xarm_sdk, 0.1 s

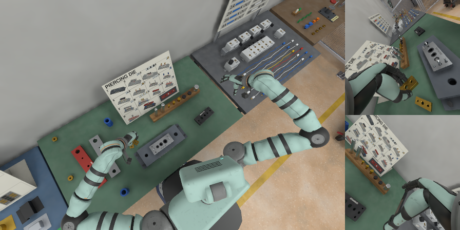R 376 -440 1123, -1 0 -100, 100 0 -1, 81, tips 13 -10 103, 20 89 104, 5 90 105. L 467 115 983, 1 0 -100, -41 91 0, 19, tips 13 -24 104, 20 -55 105, 5 -55 105. Base. Camera 241 112 1844, 24 -28 -93, -61 -79 8
right.set_servo_cartesian([376.1, -440.2, 1122.9, -179.7, 0.0, 90.0])
right.set_gripper_position(850)
right.move_thumb(12.6, -10.3, 103.3)
right.move_index(19.9, 88.9, 104.3)
right.move_middle(5.3, 89.6, 105.3)
left.set_servo_cartesian([467.0, 114.8, 982.9, 180.0, 0.6, -156.0])
left.set_gripper_position(199)
left.move_thumb(13.0, -23.6, 104.3)
left.move_index(20.4, -55.0, 105.5)
left.move_middle(5.0, -55.1, 104.9)
base.move(0.0, 0.0, 0.0)

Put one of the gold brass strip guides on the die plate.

right.set_servo_cartesian([376.1, -440.0, 1123.0, -179.8, -0.1, 90.0])
right.move_index(20.0, 88.9, 104.3)
right.move_middle(5.4, 89.6, 105.3)
left.set_servo_cartesian([431.6, 88.2, 979.4, 179.6, 0.0, -165.7])
left.set_gripper_position(42)
left.move_thumb(14.8, -39.7, 99.2)
left.move_index(19.2, -46.8, 103.0)
left.move_middle(5.0, -47.5, 101.8)
base.move(0.0, 0.1, 0.0)
